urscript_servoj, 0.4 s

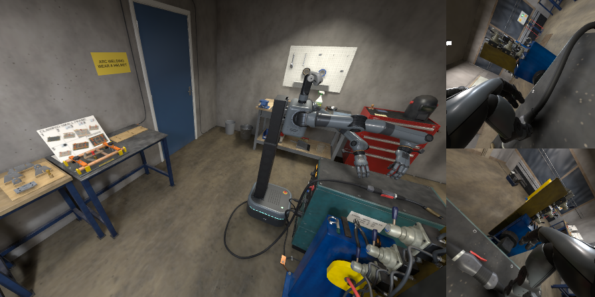R joints 98 32 -116 33 -82 101 -80, 665 -261 191, -22 1 -98, -5 -100 0, 88, tips 17 -5 124, 28 99 125, 6 99 124, -17 99 121. L joints 64 21 -71 70 -94 28 131, 548 -205 84, 37 -22 -90, 4 97 -22, 45, tips 17 -16 123, 26 -77 124, 6 -78 125, -15 -78 121. Torso joints 704. Base. Camera 28 -1439 822, -35 78 -53, 90 43 3
servoj([1.7122, 0.5640, -2.0280, 0.5672, -1.4246, 1.7557, -1.3886]) # right
rq_move(22) # right
set_thumb([0.017, -0.005, 0.124]) # right
set_index([0.028, 0.099, 0.125]) # right
set_middle([0.006, 0.099, 0.124]) # right
set_ring([-0.017, 0.099, 0.121]) # right
servoj([1.1103, 0.3727, -1.2316, 1.2296, -1.6427, 0.4971, 2.2821]) # left
rq_move(136) # left
set_thumb([0.017, -0.016, 0.123]) # left
set_index([0.026, -0.077, 0.124]) # left
set_middle([0.006, -0.078, 0.125]) # left
set_ring([-0.015, -0.078, 0.121]) # left
set_torso([0.704])
set_base([0.000, 0.000, 0.0000])

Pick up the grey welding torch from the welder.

set_thumb([0.016, -0.005, 0.123]) # right
set_index([0.028, 0.099, 0.124]) # right
set_ring([-0.018, 0.100, 0.121]) # right
servoj([1.0813, 0.2327, -1.2522, 1.0720, -1.6420, 0.4454, 2.2148]) # left
rq_move(135) # left
set_index([0.026, -0.078, 0.124]) # left
set_ring([-0.016, -0.078, 0.121]) # left
set_base([0.000, 0.000, -0.0001])
